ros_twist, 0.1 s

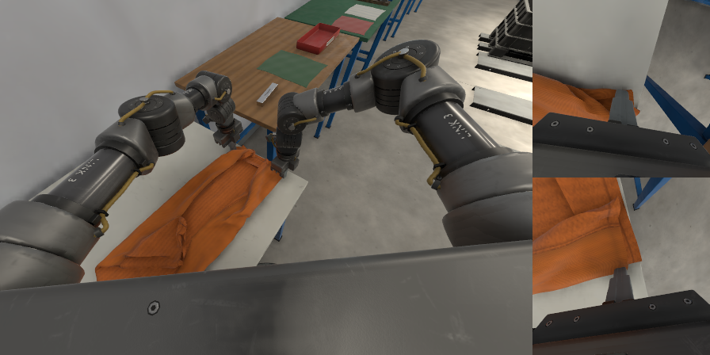R 506 -107 15, -1 0 -100, 74 -68 -1, 0. L 657 88 15, 5 -4 -100, 73 -68 7, 0. Base. Head -5 58. Camera 118 -6 625, 53 -5 -85, -9 -100 0

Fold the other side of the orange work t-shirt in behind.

right_twist: {linear: {x: 0.000, y: 0.000, z: 0.000}, angular: {x: 0.00, y: 0.00, z: 0.00}}
right_gripper: {position: 0.000}
left_twist: {linear: {x: 0.005, y: -0.002, z: 0.000}, angular: {x: 0.00, y: 0.00, z: 0.00}}
left_gripper: {position: 0.000}
cmd_vel: {linear: {x: 0.000, y: 0.000}, angular: {z: 0.00}}
head: {pan: 0.00, tilt: 0.00}
